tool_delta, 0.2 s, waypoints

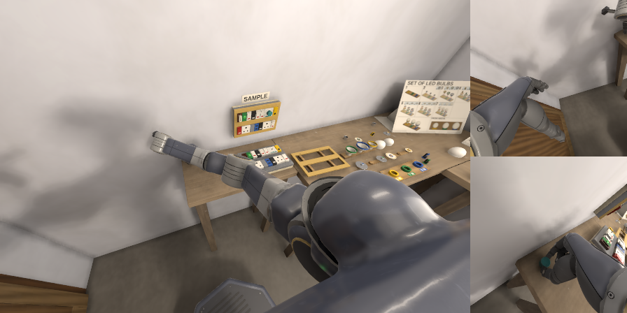R -220 571 550, -9 99 8, 65 0 76, 8, tips 15 31 124, 15 64 125, 6 44 70, -10 40 62, -21 40 56. L -466 273 29, 0 100 0, 57 0 -82, 96, tips 15 12 123, 21 -106 124, 4 -106 125, -13 -107 122, -28 -104 102. Base. Head -35 45. Camera 587, 0 70 71, 100 0 0

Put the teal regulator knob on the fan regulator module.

R500500500500500500492t502517495i502483495m500500497r500500497l500500499 L500500500500500500500 B500500500
